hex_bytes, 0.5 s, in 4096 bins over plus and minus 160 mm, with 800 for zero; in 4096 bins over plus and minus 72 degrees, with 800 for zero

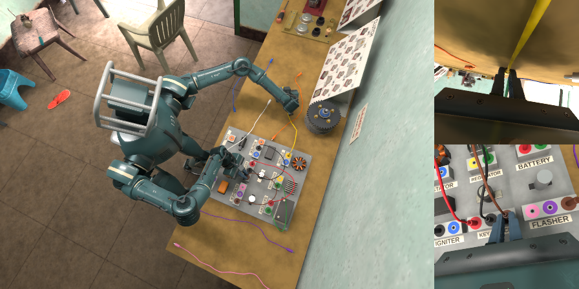R 27 1182 299, 53 81 -26, -42 -2 -91, 10. L 255 1215 786, -1 58 81, -100 0 -2, 10. Base. Camera 1231, -8 93 36, 100 9 0

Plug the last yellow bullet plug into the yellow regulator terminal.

81A7FC7E48018107FCFFF7E57EB7D87F681A7F9FFA800800800
